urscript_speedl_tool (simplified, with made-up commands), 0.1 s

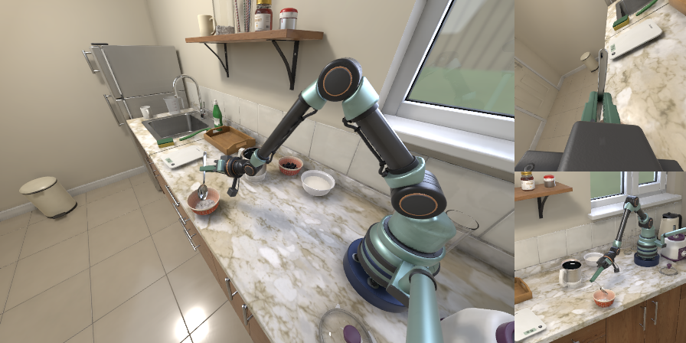R -200 375 534, -81 37 46, 59 61 53, 8. Camera 523, 0 58 81, 100 0 0

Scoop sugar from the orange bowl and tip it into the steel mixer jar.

speedl(in_tool([-0.007, 0.009, 0.015, 0.01, 0.07, 0.12]), a=5)
rq_move(255)
